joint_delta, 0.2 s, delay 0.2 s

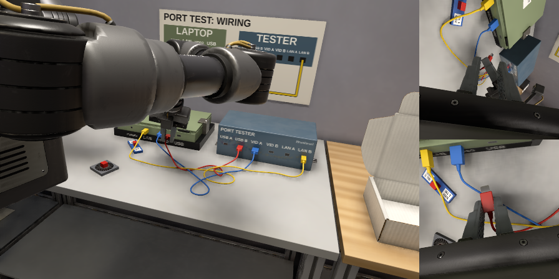R joints 82 8 -89 87 -69 -17 135, 565 32 80, 23 30 -92, 51 -85 -15, 16. L joints 112 29 -126 140 -46 -49 -104, 490 143 171, 64 -31 -70, 67 -22 71, 26. Torso joints 764. Base. Camera -66 -561 476, 75 52 -42, 59 -81 6

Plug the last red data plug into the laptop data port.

R497436460489476350628484 L499500500499500500499500
